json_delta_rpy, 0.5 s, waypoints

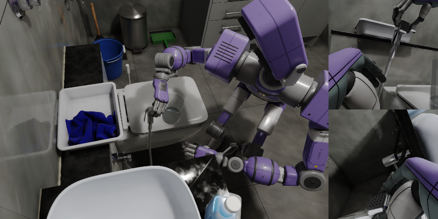R 418 -348 662, 52 -11 -85, 61 75 27, 30, tips 15 24 124, 21 68 125, 4 69 125, -12 69 121. L 374 -165 492, -23 -82 -52, -66 53 -54, 58, tips 15 -10 125, 21 -84 125, 4 -84 126, -12 -84 122. Camera 871 -15 1466, -49 -31 -81, -58 82 4

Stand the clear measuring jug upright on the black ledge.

{"right": {"position": {"x": 75.7, "y": 17.1, "z": 4.6}, "rotation": {"roll": 1.1, "pitch": 6.7, "yaw": -21.2}, "grip": 0.15, "thumb": {"thumb_x": 3.2, "thumb_y": 39.0, "thumb_z": -16.1}, "index": {"index_x": -1.1, "index_y": -22.1, "index_z": -7.8}, "middle": {"middle_x": 0.4, "middle_y": -11.2, "middle_z": -4.0}, "ring": {"ring_x": 0.3, "ring_y": -4.5, "ring_z": -1.1}}, "left": {"position": {"x": 29.6, "y": 28.5, "z": -6.1}, "rotation": {"roll": 2.2, "pitch": 3.8, "yaw": 3.9}, "thumb": {"thumb_x": -0.1, "thumb_y": -0.4, "thumb_z": -0.7}, "index": {"index_x": -0.2, "index_y": 0.6, "index_z": 0.1}, "middle": {"middle_x": 0.0, "middle_y": -0.2, "middle_z": 0.0}, "ring": {"ring_x": 0.1, "ring_y": 0.6, "ring_z": 0.0}}}
